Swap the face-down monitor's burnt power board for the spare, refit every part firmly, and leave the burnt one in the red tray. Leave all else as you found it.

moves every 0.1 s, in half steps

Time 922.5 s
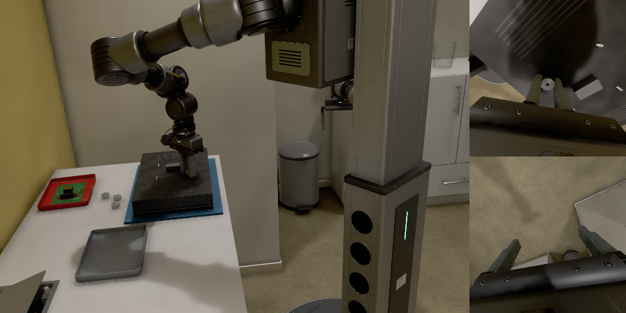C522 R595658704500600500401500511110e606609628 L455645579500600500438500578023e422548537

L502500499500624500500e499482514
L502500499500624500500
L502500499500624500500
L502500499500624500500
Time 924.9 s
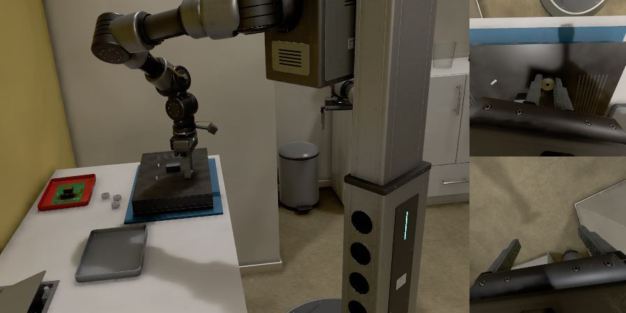C522 R595658704500600500401500511110e606609628 L455645580500600500486500401023e422535547

L499498498500450500500
L499498498500418500500
L499498498500394500500
L500500500500380500500
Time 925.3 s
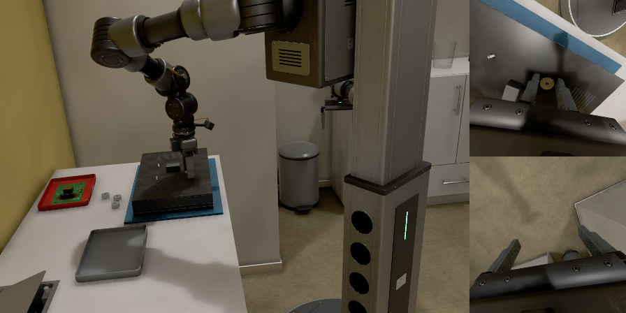C522 R595658704500600500401500511110e606609628 L455645579501600500542500409032e421538544

L501500502498376501500
L501502502498376501500e499516491
L500500500501378502500
L499500498501378502500
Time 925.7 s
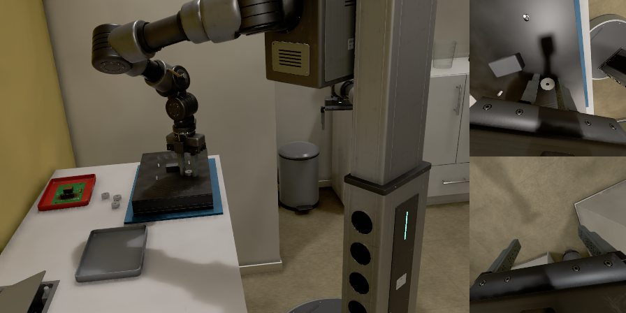C522 R595658704500600500401500511110e606609628 L455645579500600500595500469032e421541542

L499500498500378500500
L500500500500378500500
L500500500500376500500e502514492
L500500500500378500500
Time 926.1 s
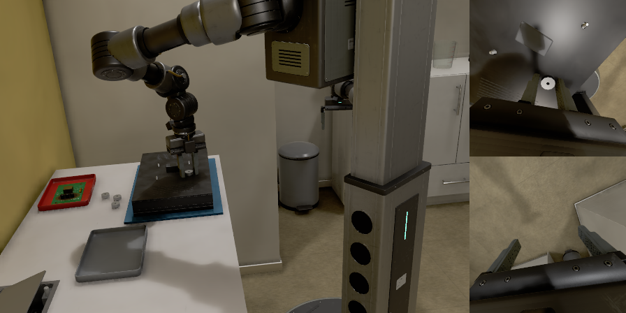C522 R595658704500600500401500511110e606609628 L455645579500600500588500548032e421545539

L500500500500376500500
L500500500500376500500
L500500500500378500500
L500500500500378500500e503514494
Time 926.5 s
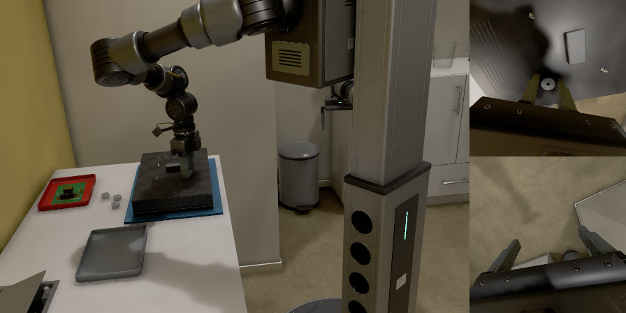C522 R595658704500600500401500511110e606609628 L455645579500600500524500597032e422548536

L502500499500378500500
L500500500498378501500
L500500500500378500500
L500500500500378500500
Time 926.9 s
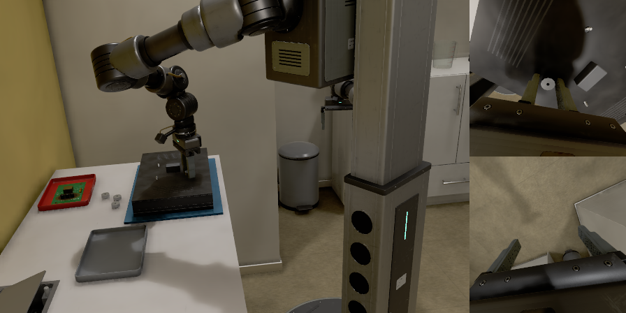C522 R595658704500600500401500511110e606609628 L455645579500600500446500584032e422551535

L500500500500376500500e501510495
L502500499500376500500e500494507
L501500502500376500500
L500498500500378500500e502502499
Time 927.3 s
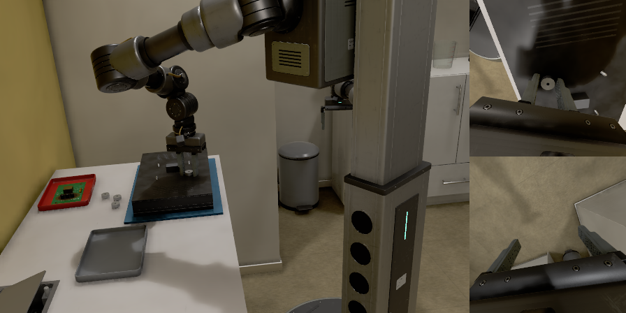C522 R595658704500600500401500511110e606609628 L455645580500600500401500517032e422552535

L500500500500378500500e502508496
L499500498500378500500e498494501
L500500500500386500500
L500498500500422500500
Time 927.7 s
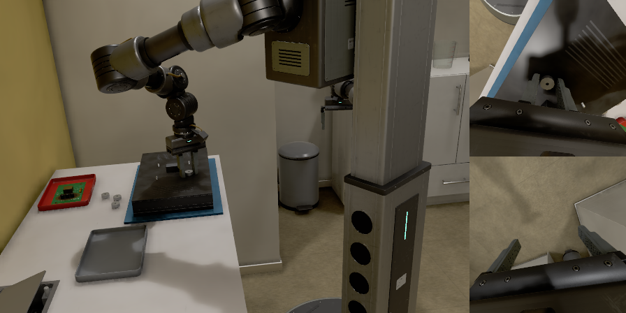C522 R595658704500600500401500511110e606609628 L455645579500600500418500443032e423552534

L502500499500466500500
hold
hold
L500500500500522500488
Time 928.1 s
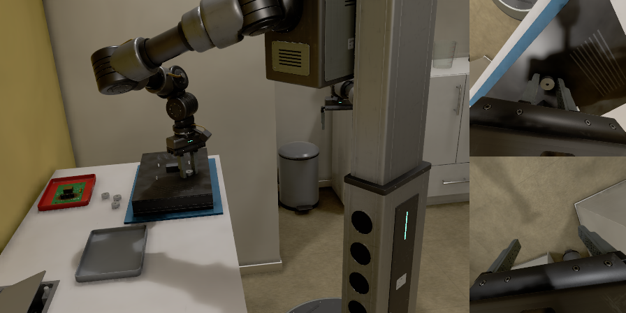C522 R595658704500600500401500511110e606609628 L455645579500600500422500437032e423553534

L500500500500548500500e497488506
L501500502500582500500
L500500500500606500500
L500500500500620500500
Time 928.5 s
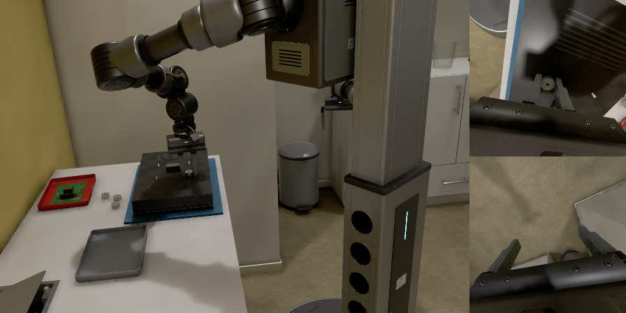C522 R595658704500600500401500511110e606609628 L455645579500600500401500489024e422551535

L500500500500622500500e498484513
L500500500500622500500
L500500500500622500500
L500500500498624501500e499484514
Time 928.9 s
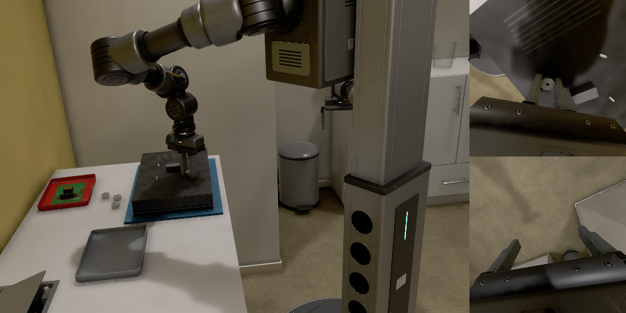C522 R595658704500600500401500511110e606609628 L455645579500600500424500565024e422548537

L502500499498624501500
L502500499500624500500e498476517
L502500499500622500500
L502500499500624500500
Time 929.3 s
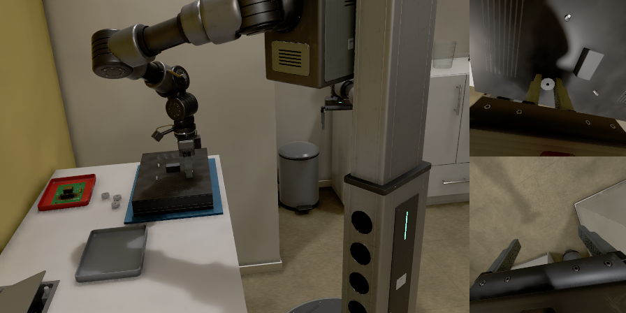C522 R595658704500600500401500511110e606609628 L455645580500600500496500600024e421544540

L502500499500624500500
L502500499499622498500
L502500499499624498500e500480516
L502500499500624500500
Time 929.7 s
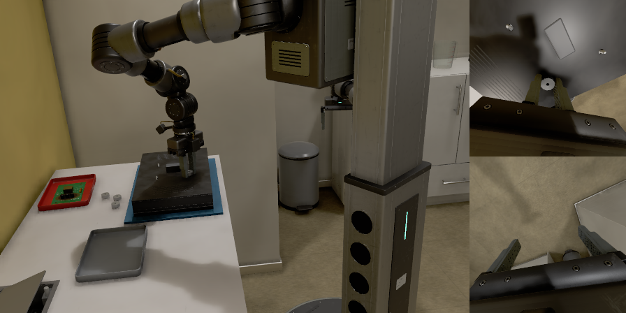C522 R595658704500600500401500511110e606609628 L455645580500600500571500571024e421541542

L502500499500622500500
L502500499500622500500
L501500497500624500500e504480519
L501500497500624500500e502492508
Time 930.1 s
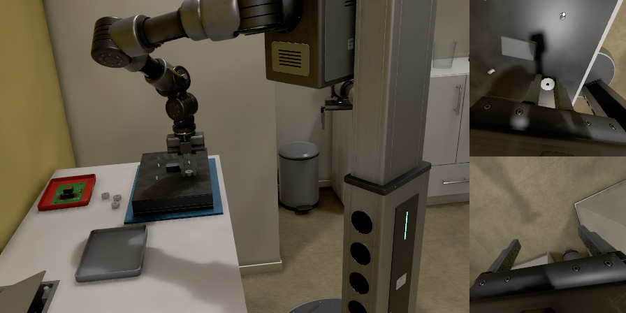C522 R595658704500600500401500511110e606609628 L455645580500600500600500497024e422538545

L501500497500624500500
L501500497500622500500e500500500
L501500497500622500500e501506497
L499500498500624500500
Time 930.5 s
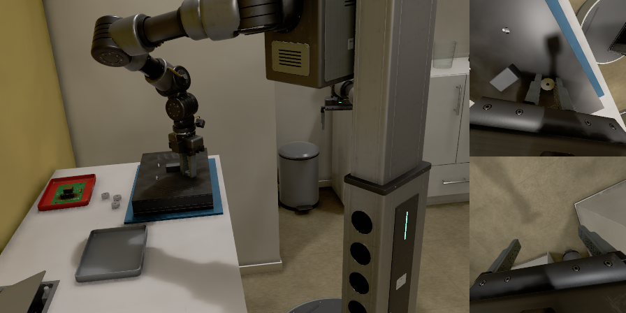C522 R595658704500600500401500511110e606609628 L455645580500600500566500425024e422537545

L499500498500624500500e501506497
L499500498500624500500
L499500498500614500500
L499500498500578500500
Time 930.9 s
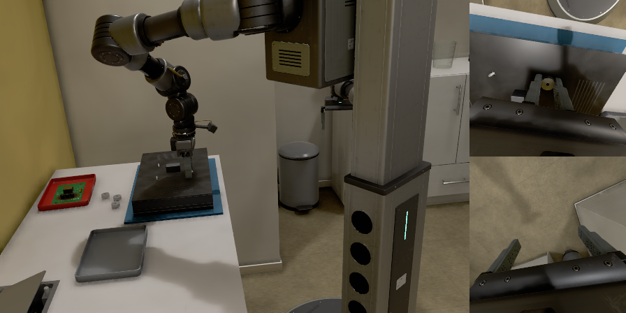C522 R595658704500600500401500511110e606609628 L455645580500600500493500400024e422537546

hold
L499500498500508500500
hold
hold
hold
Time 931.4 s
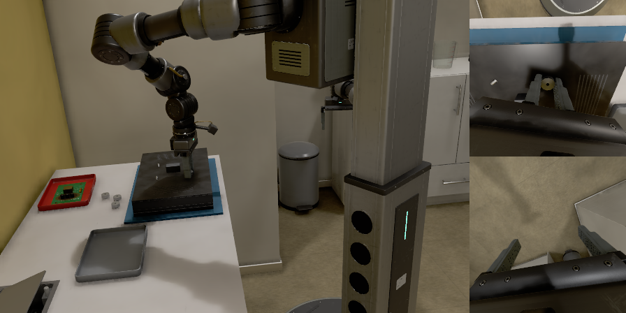C522 R595658704500600500401500511110e606609628 L455646579500600500485500401024e422536546

L500500500500476500510
L500500500500450500508
L500500500500418500500
L499500498500396500500
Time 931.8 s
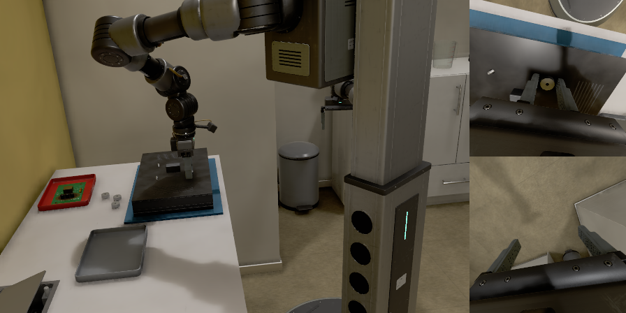C522 R595658704500600500401500511110e606609628 L455646579500600500514500401032e422538545

L500500500500380500500
L500500500498378501500
L500500500498378501500
L500500500500378500500
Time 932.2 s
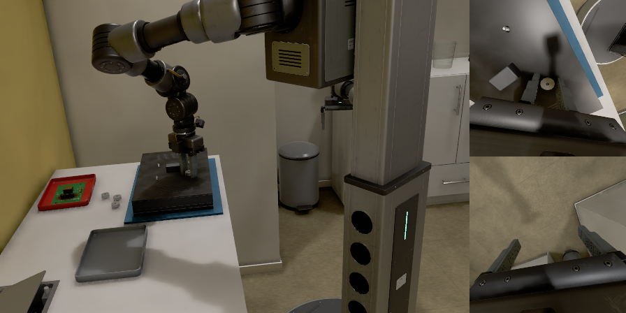C522 R595658704500600500401500511110e606609628 L455646579500600499581499441032e421542542

L500500500501378502500
L500500500501376502500
L500500500500378500500e502514492
L500500500500378500500
